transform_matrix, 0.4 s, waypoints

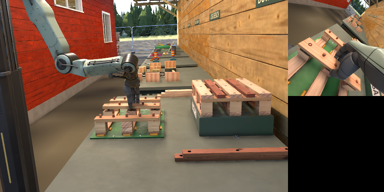R 537 -87 106, 1 1 -100, 10 99 1, 44, tips 19 24 149, 27 87 150, 5 86 150, -17 85 146. Base. Camera 483 -1459 459, 9 97 -22, 99 -10 -5
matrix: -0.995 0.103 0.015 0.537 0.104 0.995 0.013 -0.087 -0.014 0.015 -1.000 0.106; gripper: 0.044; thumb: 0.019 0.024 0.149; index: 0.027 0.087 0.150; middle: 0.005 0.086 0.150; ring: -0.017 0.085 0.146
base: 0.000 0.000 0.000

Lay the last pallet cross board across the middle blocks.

matrix: -0.995 0.101 0.016 0.537 0.101 0.995 0.013 -0.087 -0.015 0.014 -1.000 0.101; gripper: 0.030; thumb: 0.019 0.033 0.147; index: 0.027 0.081 0.149; middle: 0.005 0.083 0.149; ring: -0.017 0.083 0.146
